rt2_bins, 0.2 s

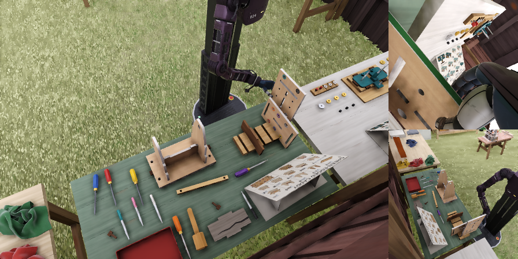R 416 -21 151, 98 -17 6, 18 96 -22, 36, tips 13 15 104, 18 64 105, 3 64 105, -10 64 102, -23 66 91. Base. Camera 865 -934 1300, -40 29 -87, 58 82 1

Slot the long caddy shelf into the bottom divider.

0 147 124 129 128 128 128 140 128 128 128 128 128 128 128 128 128 128 128 128 128 128 128 128 128 128
